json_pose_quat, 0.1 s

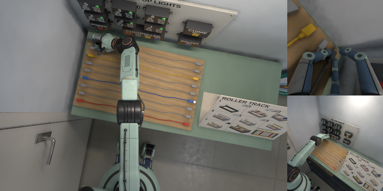R 691 331 889, 16 83 -54, 90 10 42, 25, tips 0 -20 146, 18 11 147, -18 11 147. Base. Camera 347 27 2015, 8 -1 -100, 17 -98 2
{"arm": {"position": [0.691, 0.331, 0.889], "rotation": [0.198, -0.510, -0.713, -0.439], "gripper": 0.025, "thumb": [0.000, -0.020, 0.146], "index": [0.018, 0.011, 0.147], "middle": [-0.018, 0.011, 0.147]}, "base": [0.000, 0.000, 0.000]}

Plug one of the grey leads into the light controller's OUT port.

{"arm": {"position": [0.691, 0.331, 0.888], "rotation": [0.198, -0.509, -0.713, -0.439], "gripper": 0.020, "thumb": [0.000, -0.016, 0.147], "index": [0.013, 0.008, 0.147], "middle": [-0.013, 0.007, 0.147]}}
